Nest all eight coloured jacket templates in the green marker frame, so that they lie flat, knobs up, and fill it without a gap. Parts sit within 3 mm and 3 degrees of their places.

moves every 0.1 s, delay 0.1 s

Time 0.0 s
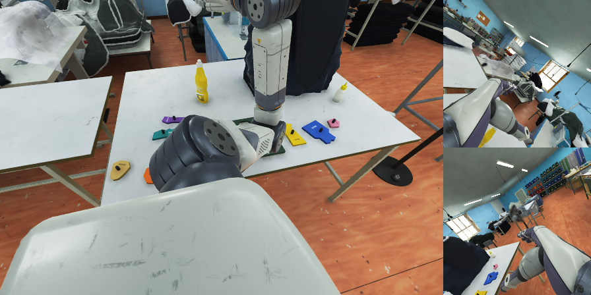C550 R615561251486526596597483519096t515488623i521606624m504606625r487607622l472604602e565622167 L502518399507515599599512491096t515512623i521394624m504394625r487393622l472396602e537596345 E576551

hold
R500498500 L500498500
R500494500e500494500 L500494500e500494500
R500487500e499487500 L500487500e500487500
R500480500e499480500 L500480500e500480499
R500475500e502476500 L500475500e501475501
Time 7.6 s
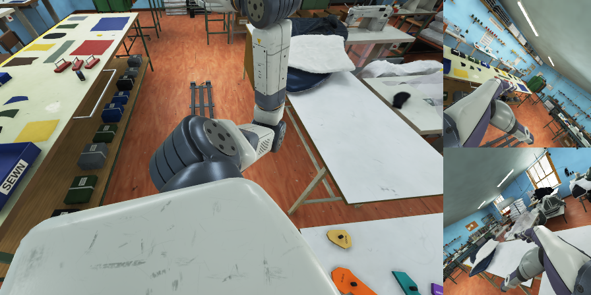C550 R616560251486526596597483519096t515488623i521606624m504606625r487607622l472604602e566622167 L502518399507515599599512491096t515512623i521394624m504394625r487393622l472396602e537596345 E576551

E445501
E414501
E385502
E361502
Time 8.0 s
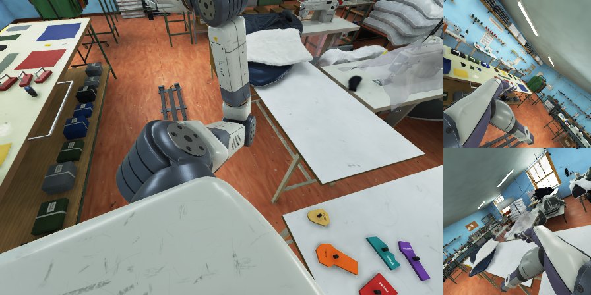C551 R608560277463526589589483542096t515488623i521606624m504606625r487607622l472604602e579622184 L463518394483515597598512515096t515512623i521394624m504394625r487393622l472396602e509596350 E562551

E344502
E333502
E331503
E335503
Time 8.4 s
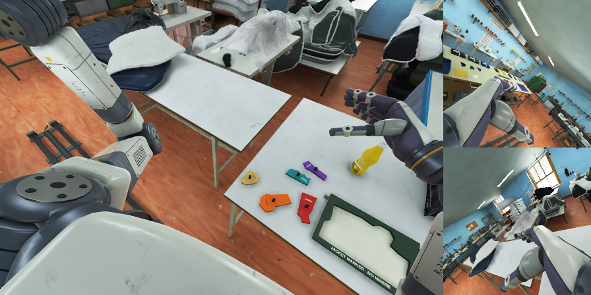C551 R559560331417526549546483587096t515488623i521606624m504606625r487607622l472604602e593622240 L373517336428515567569512571096t515512623i521394624m504394625r487393622l472396602e436596329 E525551

E348502
E367502
E393501
E423501
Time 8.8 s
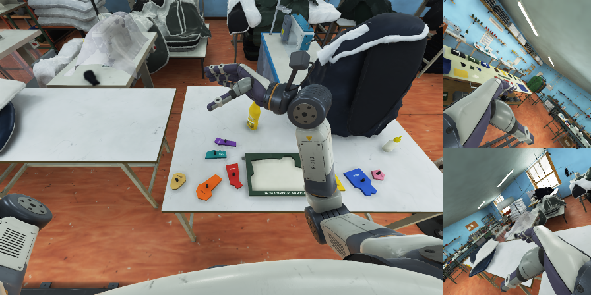C552 R490560345404526490485483597096t515488623i521606624m504606625r487607622l472604602e571622291 L337517238402515511513512598096t515512623i521394624m504394625r487393622l472396602e392596270 E488552

E456501
hold
hold
hold
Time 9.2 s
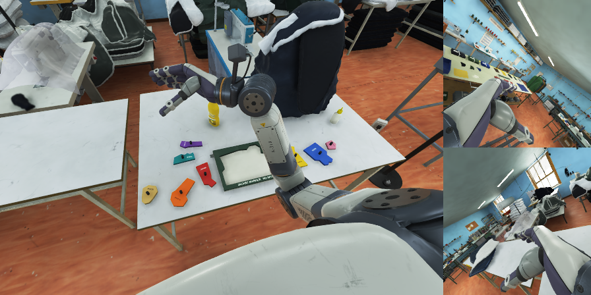C552 R467560340408526471466483592096t515488623i521606624m504606625r487607622l472604602e557622303 L339517204402515491493512599096t515512623i521394624m504394625r487393622l472396602e387596247 E477552

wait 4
Rr500498500
Ri501500500m501500500r500475500l501490505
Ri502500500m502500500r501445484l504460505
Ri502500500r502441459l507438483
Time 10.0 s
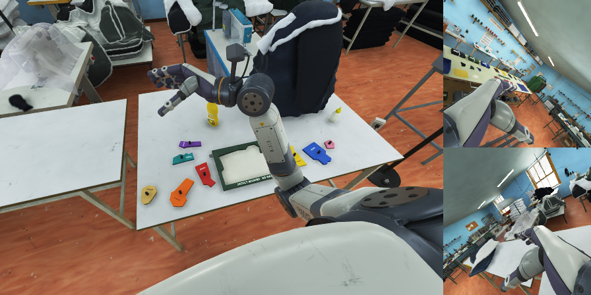C552 R467560339408526470465483592096t515488623i522605624m504606625r487591622l472598605e557622304 L339517204402515491492512599096t515512623i521394624m504394625r487393622l472396602e387596246 E476552

Rr502462446l506448457
Rr501487462l503476456
Rr501499484l500498473
Rr501500496l500500493
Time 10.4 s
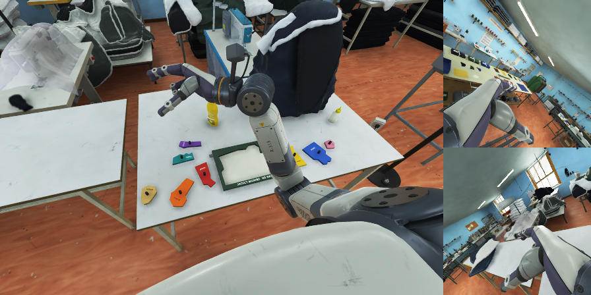C552 R467560339408526470465483592096t515488623i523606624m506606625r490540568l479538566e557622304 L339517204402515491492512599096t515512623i521394624m504394625r487393622l472396602e387596246 E476552

Rl501500498
R500499500499500501500r500500499l501500498
R502498499495499504500l501500498e502502497
R504497498490498507500l500500499e506503494
R506495497485497511500e509504491
